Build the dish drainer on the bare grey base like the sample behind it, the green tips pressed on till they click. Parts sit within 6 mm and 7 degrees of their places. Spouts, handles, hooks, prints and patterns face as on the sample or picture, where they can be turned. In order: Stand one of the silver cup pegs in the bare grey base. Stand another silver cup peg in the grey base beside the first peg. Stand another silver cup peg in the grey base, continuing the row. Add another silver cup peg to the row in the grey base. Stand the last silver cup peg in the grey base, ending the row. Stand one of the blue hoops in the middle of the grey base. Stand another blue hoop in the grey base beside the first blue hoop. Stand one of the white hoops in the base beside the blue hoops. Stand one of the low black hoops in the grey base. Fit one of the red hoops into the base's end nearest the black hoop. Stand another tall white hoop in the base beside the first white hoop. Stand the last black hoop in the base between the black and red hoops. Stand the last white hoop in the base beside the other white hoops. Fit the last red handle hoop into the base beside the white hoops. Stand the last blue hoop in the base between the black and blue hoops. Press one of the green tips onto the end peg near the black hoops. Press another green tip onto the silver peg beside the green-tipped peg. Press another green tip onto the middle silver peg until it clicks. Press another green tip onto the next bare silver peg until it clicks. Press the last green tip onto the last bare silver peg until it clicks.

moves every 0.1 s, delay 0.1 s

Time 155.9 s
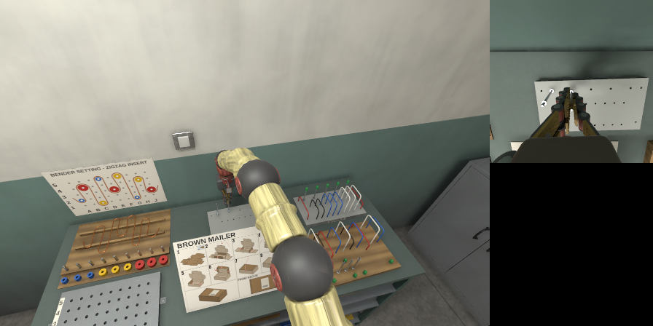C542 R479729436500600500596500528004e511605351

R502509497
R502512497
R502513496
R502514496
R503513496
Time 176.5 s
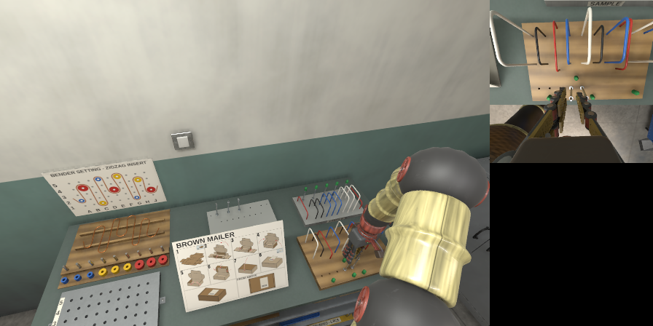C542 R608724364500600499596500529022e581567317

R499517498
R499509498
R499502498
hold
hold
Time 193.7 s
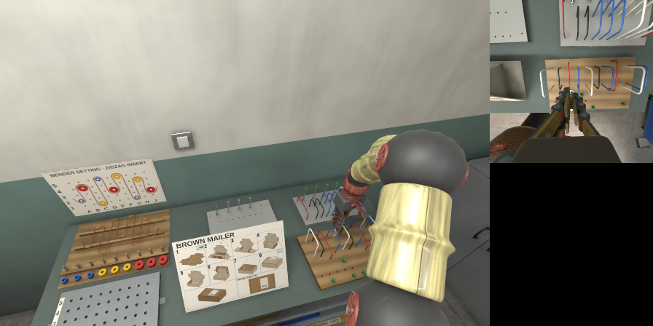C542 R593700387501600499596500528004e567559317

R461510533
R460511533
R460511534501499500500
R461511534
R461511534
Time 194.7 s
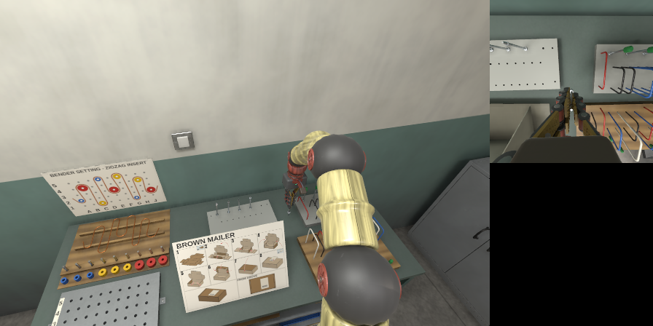C542 R550713424501600499596499529004e548579342

R461510533
R462510533
R464511531
R468511527
R474511521
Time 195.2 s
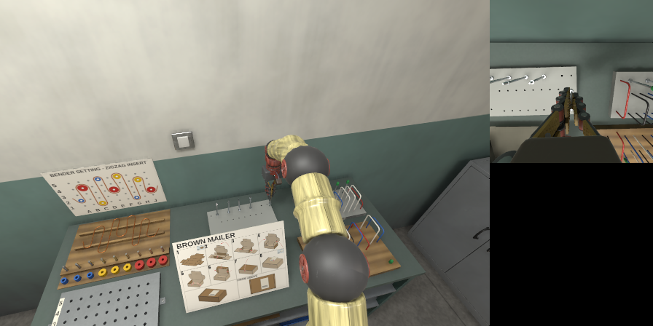C542 R530720442501600499596499529004e538596352

R484510514
R491508507
R497503502
hold
hold
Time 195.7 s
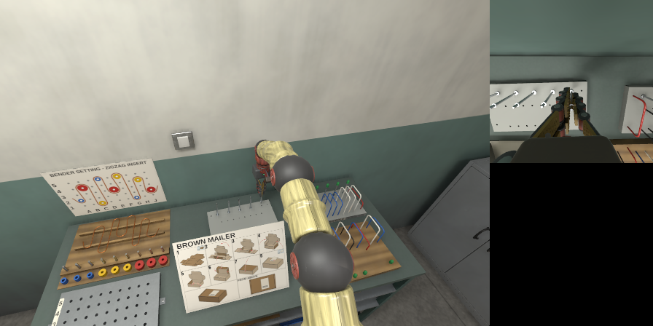C542 R521725449501600500596499529004e533606356

R500498499
R500499499
R501500496
R502500493
R502500492
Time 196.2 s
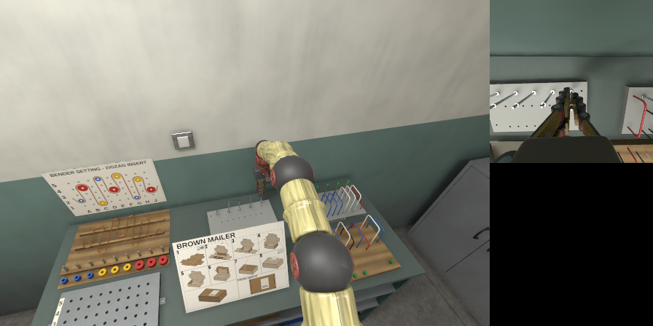C542 R521725449501600500596500529004e533606356

R502500494
R501502497
R500503499
R500505499
R500505499
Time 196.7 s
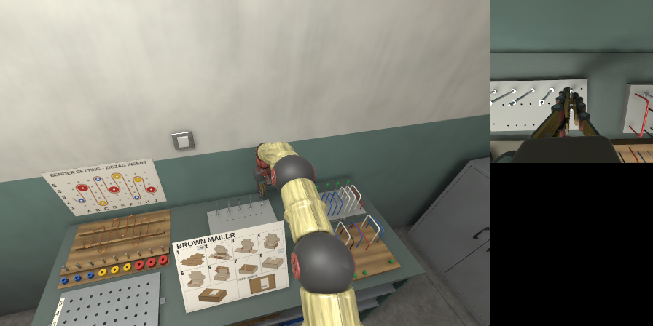C542 R522727447500600500596500529004e533606356

hold
hold
hold
R501505497
R501509497
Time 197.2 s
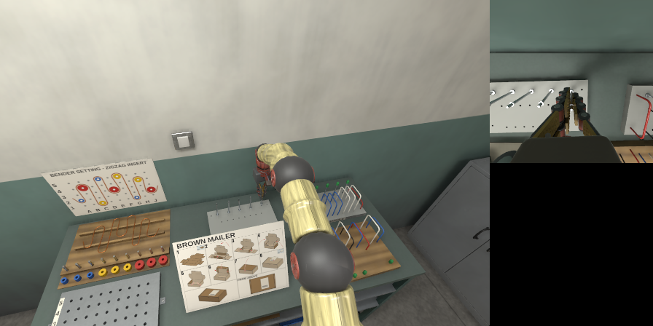C542 R522728448501600500596500529004e533607357

R501511497
R501512497
R501514496
R501514496
hold
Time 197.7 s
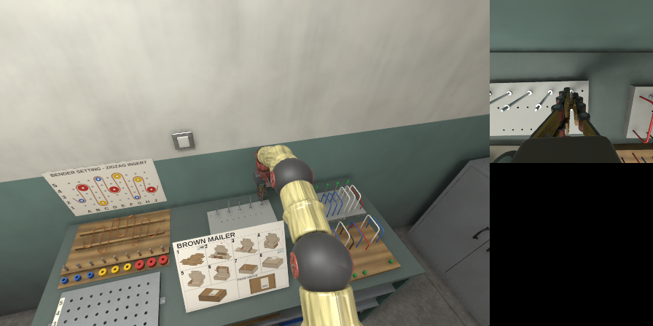C542 R522732448500600500596500529004e533609358

R501509496
hold
hold
R500503497500500500516
R500498498
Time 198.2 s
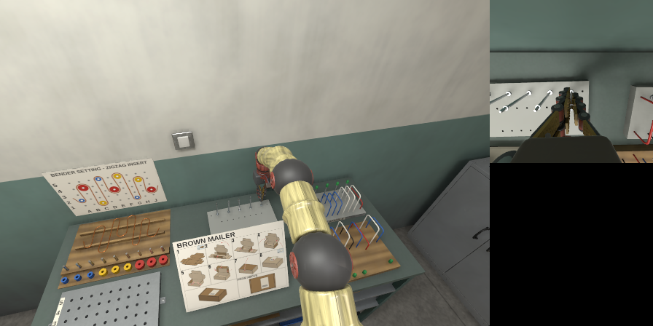C542 R522732448500600500596500529004e533610359

R500497498
hold
R501497498
hold
hold
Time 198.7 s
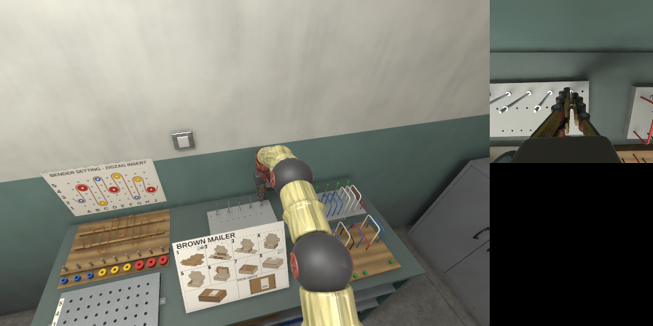C542 R522732447501600500596500529004e533609357

hold
hold
hold
hold
hold
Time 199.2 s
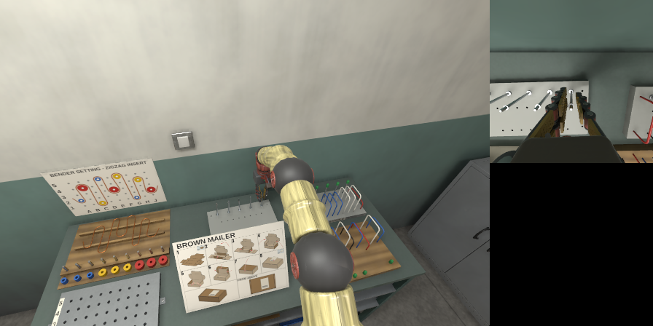C542 R522732447500600500596500529022e533608357

hold
hold
hold
R501498498
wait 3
R500488499500500500494
R500477499
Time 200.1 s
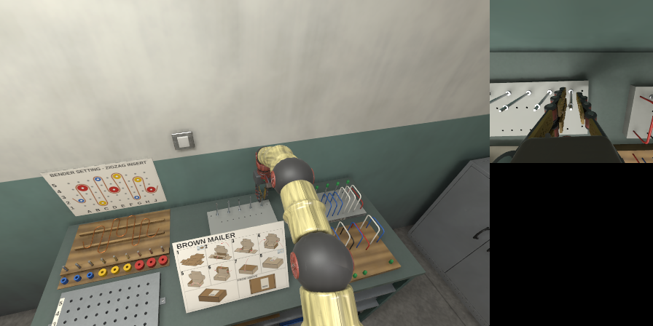C542 R522732447500600500596500529022e533608357

R500463499
R503456496
R514455492
R527462486
R538475481
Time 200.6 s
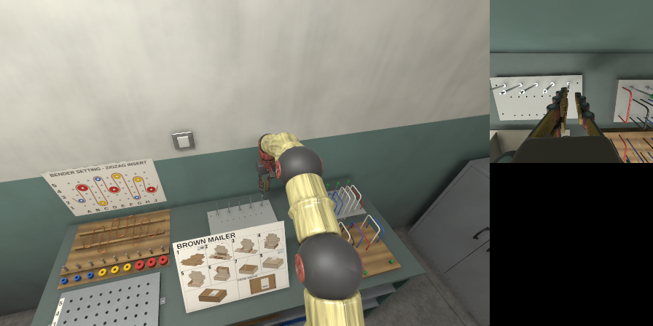C542 R526712445501600501596499529016e536595352

R545487478
R547495476
R547498476
R547499476
R546499475
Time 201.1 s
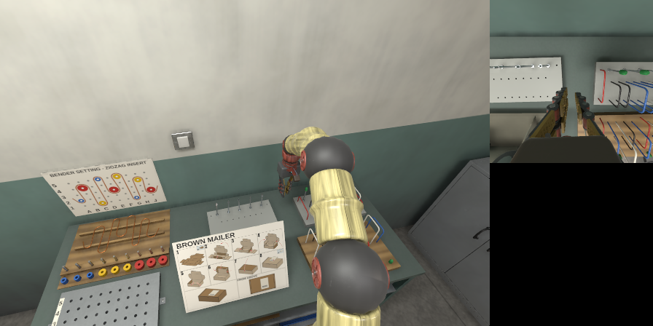C542 R550708434500600500596500529016e547583345

R546498476
R546498476
R547499475
R546499475
R546498476
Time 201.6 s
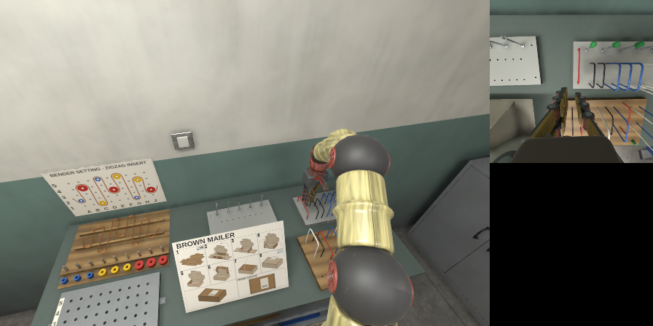C542 R576708422500600500596500529016e560577339

R546498476
R546499475
R545499475
R546498476
R546499476
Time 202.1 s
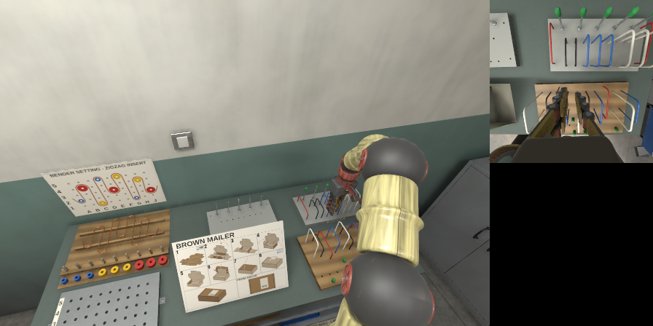C542 R601708410500600500596500529016e572574333

R544503476
R542506477
R534512481
R525516486
R513515492
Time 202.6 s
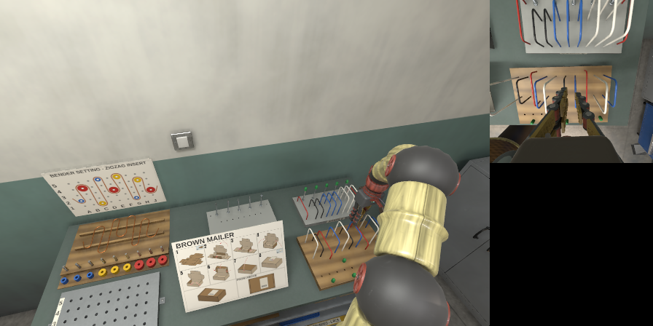C542 R623713400500600500596500529016e584576329

R505512496
R500505498
hold
hold
R500498498
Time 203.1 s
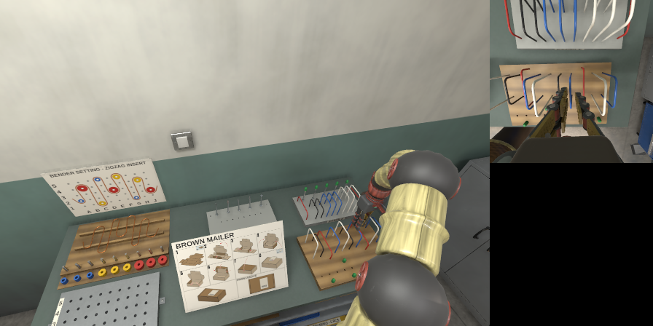C542 R626718398500600500596500529016e587579330

R500499499
R501503498
R501507498500501500500
R500510497
R499509498
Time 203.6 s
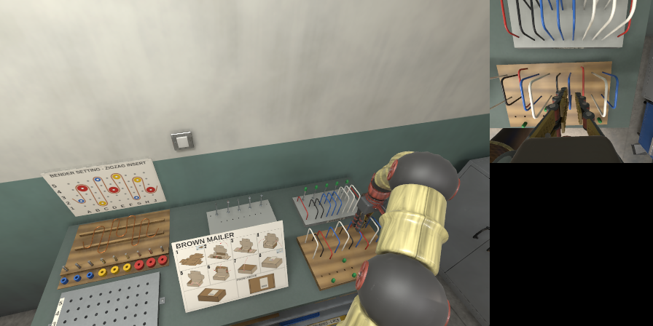C542 R626720398500600499596500528016e588581330

R499507498
R499504499
R499501498
R499499498
hold
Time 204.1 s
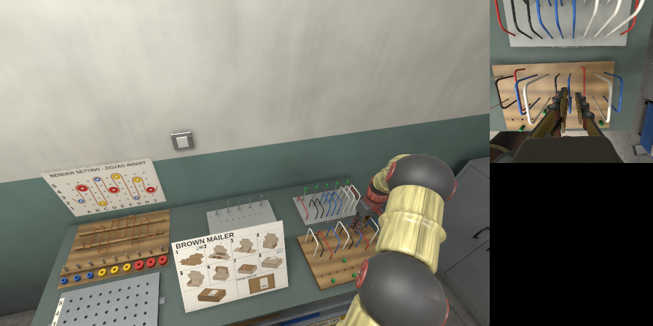C542 R626724398500600499596500528016e589583331

hold
hold
hold
R499498499
R498498499
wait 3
R500498499500500500484
hold
hold
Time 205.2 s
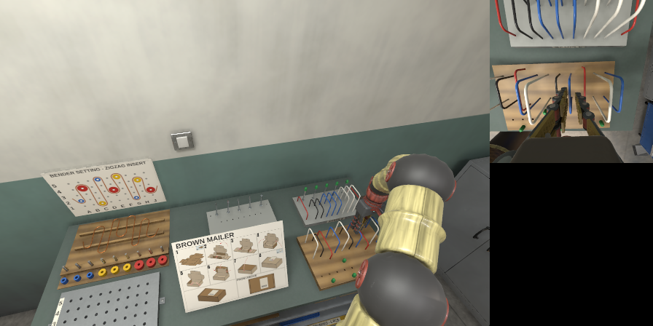C542 R626724398500600499596500528016e588583332

R499498498
hold
hold
hold
hold
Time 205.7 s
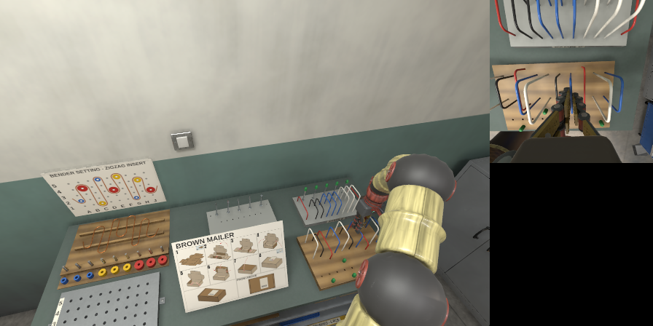C542 R626724398500600499596500528004e588583331

hold
hold
hold
hold
R499488499
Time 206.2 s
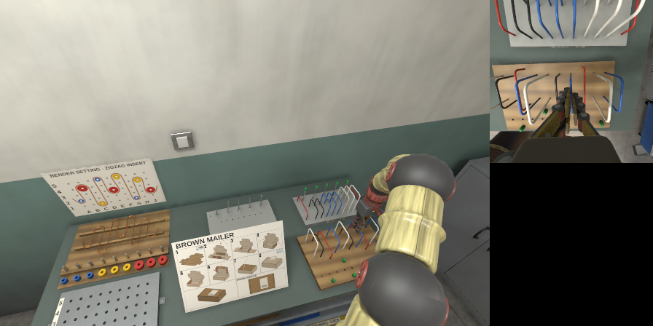C542 R626724398500600499596500528003e588583331

R499476499
R499460499
R499451499
R500444499
R500444499
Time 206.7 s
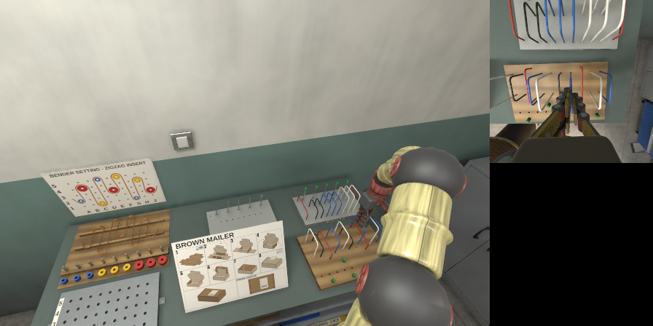C542 R626710398501600500596499528003e586574326

R500443500
R497444501
R483452502
R467463504
R454480506
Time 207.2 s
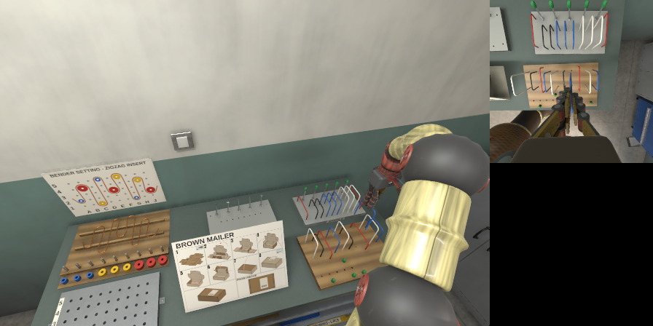C542 R623681399500600500596500528003e579561318

R447494508
R446504508
R447506508
R447507507
R446507506
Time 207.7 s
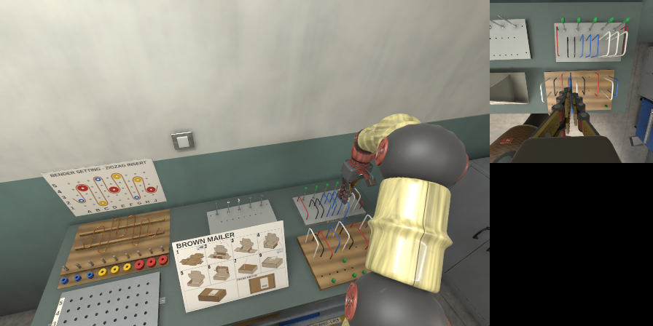C542 R597678403501600499596499528003e567556317

R446506507
R446507507
R446507507
R446508508
R446507508
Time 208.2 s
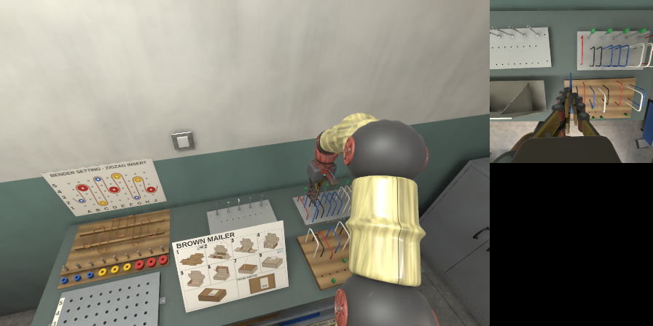C542 R568683407501600499596499528003e555557320

R446507507
R446506507
R446507507
R447507508
R447507508
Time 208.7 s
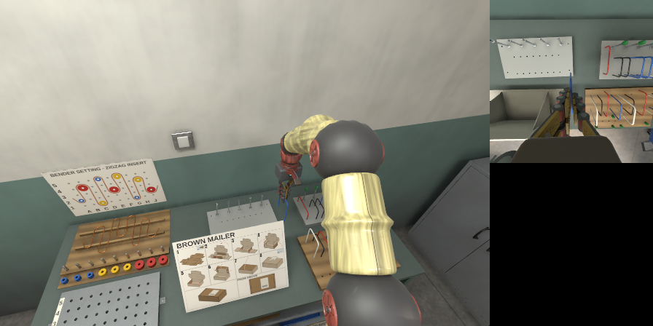C542 R539688411501600499596499528003e543560325

R447507508
R447508507501499501500
R448510507
R451515507
R458525506
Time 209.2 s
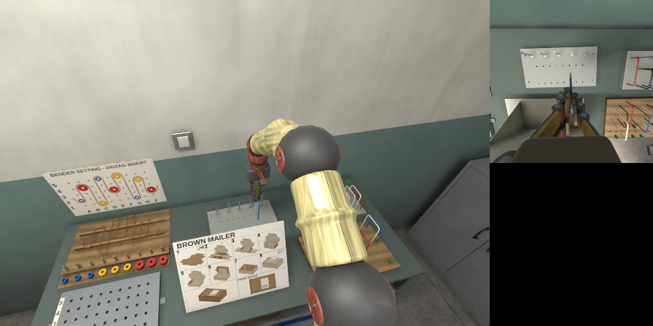C542 R510693415501600500596499529003e529566330

R468535504
R483538502
R496535500
R503526498
R504517498
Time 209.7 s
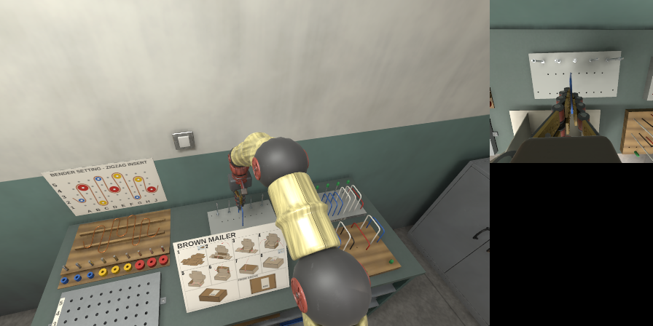C542 R496711417501600500596499529003e521578337

R502506499
Re496505509
hold
hold
R502501497
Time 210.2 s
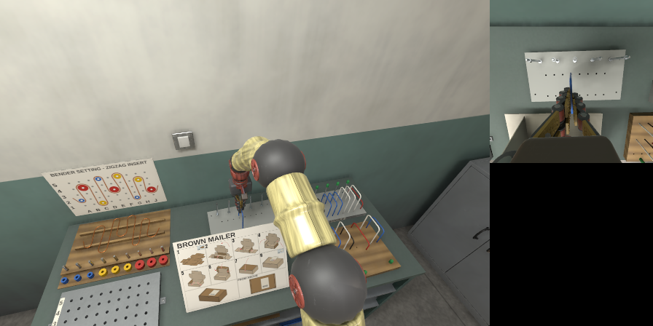C542 R496716417500600500596500529003e520580339

R502502495
R501502495
R501502497
R501503498
R502504499
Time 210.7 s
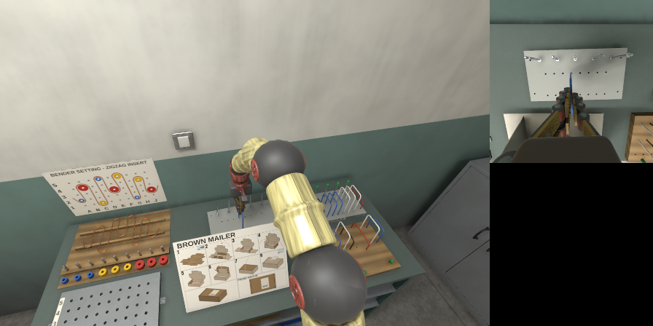C542 R496718416500600500596500529003e520581339

R502505499
R502505498
R501506498
hold
hold
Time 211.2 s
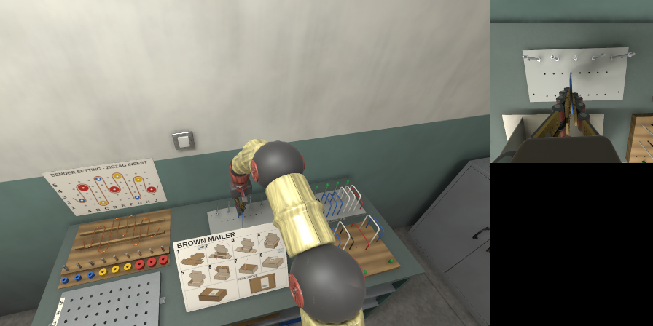C542 R495719417500600501596500529003e520582341

hold
R502499499
R501493500
R501491503
R500490505
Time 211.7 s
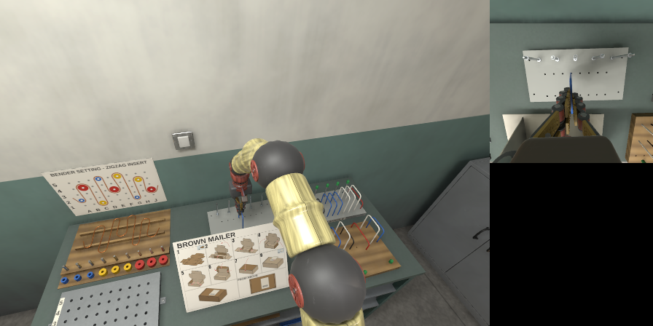C542 R496718416500600500596500529003e520581339

R501494502500500500500
R501496500
hold
hold
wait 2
R502498499
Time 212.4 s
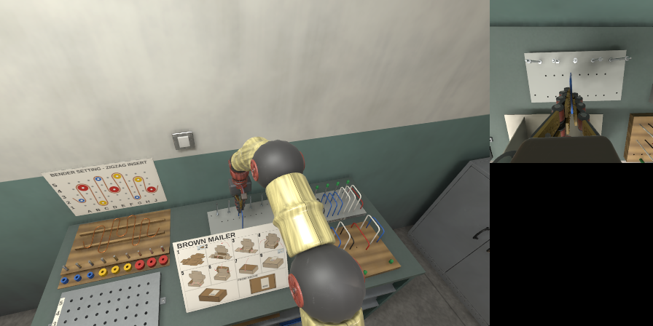C542 R495717418500600500596500529003e520581339

R503498499
hold
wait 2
R502500497
R503501494
R503502494
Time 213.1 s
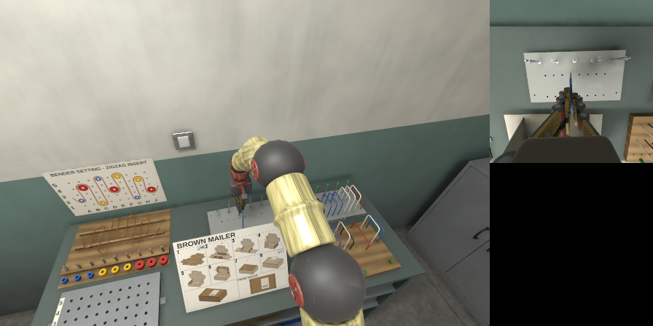C542 R496717417500600500596500529003e520581339

R502501496
R502503497
R501504498
R501505499
R501506499
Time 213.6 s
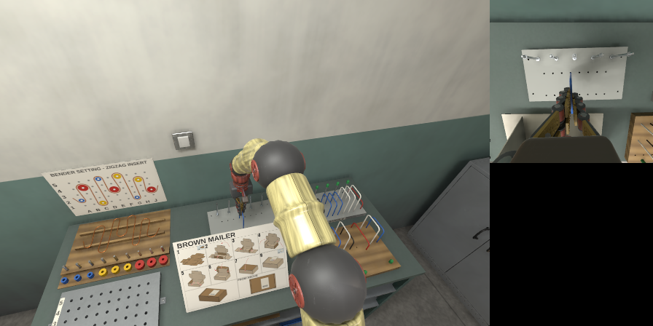C542 R496719416500600500596500529003e520581339

R502506498
hold
hold
R502499498
R501493499
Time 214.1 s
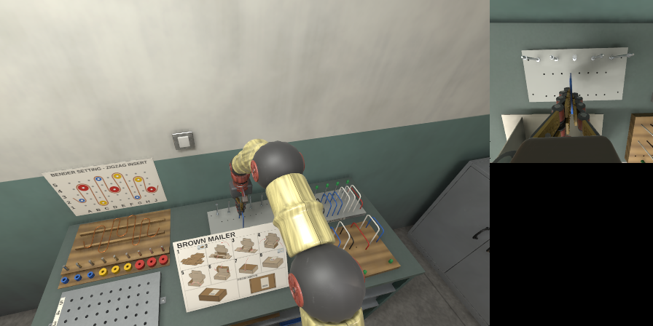C542 R496719417500600500596500529003e520582341

R501491502
R500491505
R501494503
hold
R501498499
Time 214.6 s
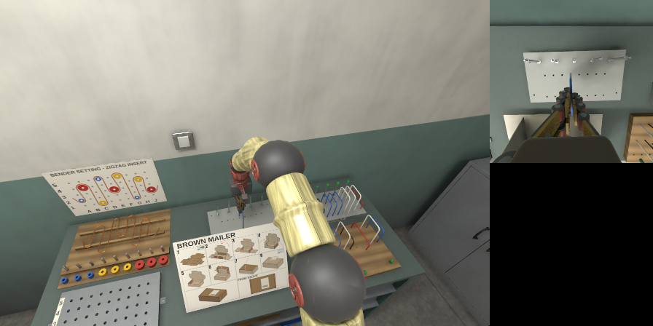C542 R496717418500600500596500529003e520581340

hold
hold
R502499497
R502501495
R502501495
R502501497
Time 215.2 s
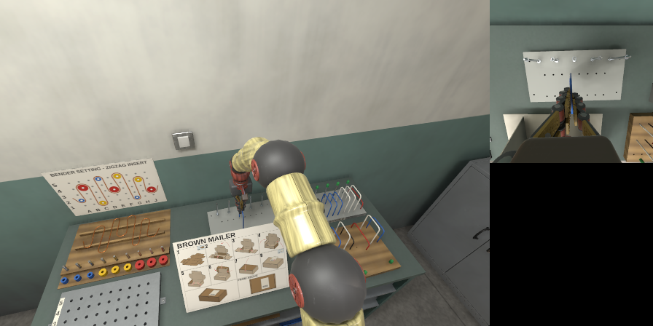C542 R496717417500600500596500529003e520581339

R502502498
R502504499
R501505499
R501505499
R501505498
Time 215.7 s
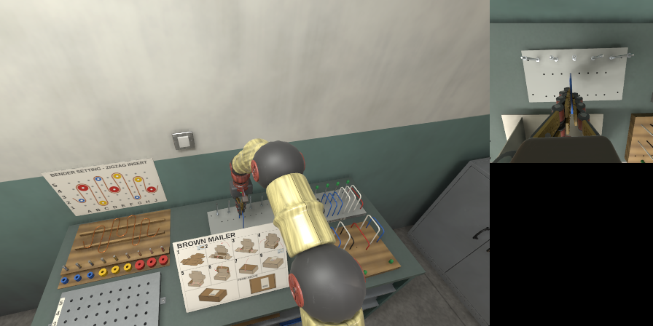C542 R496719416500600500596500529003e520582340

hold
hold
R502499498
R502493498
R501490501
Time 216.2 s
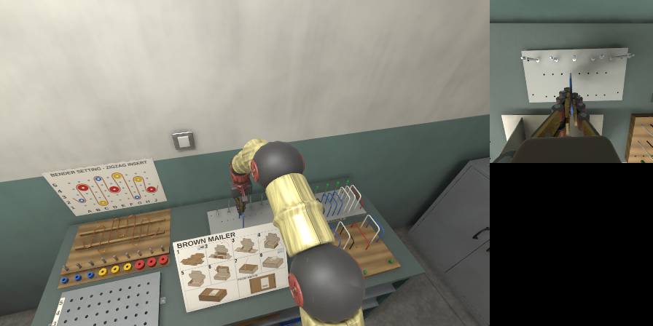C542 R496719417500600500596500529003e520582340

R500489503
R500492503
hold
hold
R501499499
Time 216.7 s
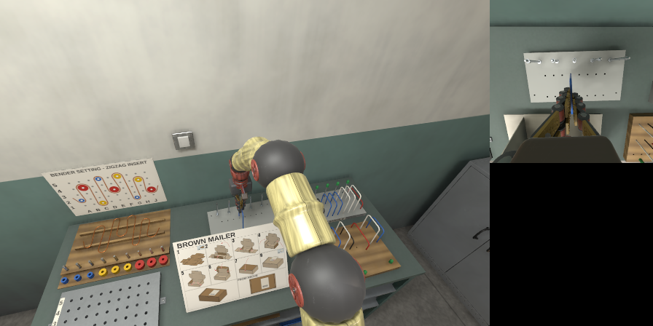C542 R496717418500600500596500529003e520581340

hold
R501499496
R501501495
R502502496
R502502497
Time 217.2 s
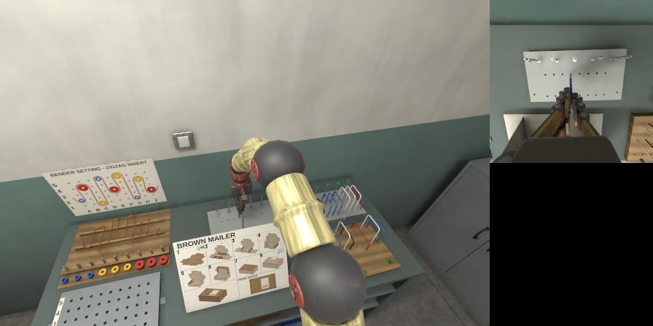C542 R496718417500600500596500529003e520581339

R501502498
R501504499
R501505499
R501505498
R501505498
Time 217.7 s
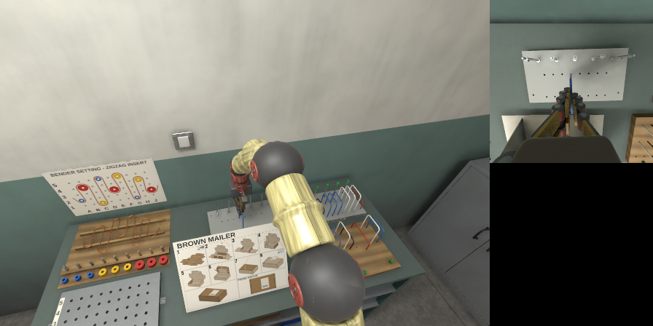C542 R496719417500600500596500529003e520582340

hold
hold
hold
R502505497
R502507497
R502508497
